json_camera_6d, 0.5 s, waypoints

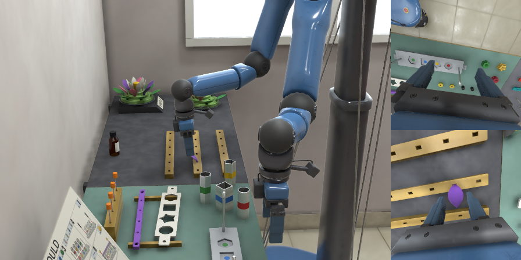R -19 67 1933, 12 91 40, 3 40 -91, 50. L 176 217 1243, 1 92 40, 2 40 -92, 94. Base. Camera 1729, -1 -92 -40
{"right": {"position": [-0.019, 0.067, 1.933], "rotation": [0.992, -0.122, -0.018, 0.033, 0.403, -0.915], "gripper": 0.050}, "left": {"position": [0.176, 0.217, 1.243], "rotation": [1.000, -0.023, 0.016, 0.024, 0.402, -0.916], "gripper": 0.094}, "base": [0.000, 0.000, 0.000]}

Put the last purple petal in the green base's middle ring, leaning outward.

{"right": {"position": [-0.020, 0.088, 1.941], "rotation": [0.993, -0.120, -0.016, 0.034, 0.402, -0.915], "gripper": 0.050}, "left": {"position": [0.176, 0.216, 1.243], "rotation": [1.000, -0.023, 0.016, 0.024, 0.401, -0.916], "gripper": 0.094}, "base": [0.000, 0.000, 0.000]}
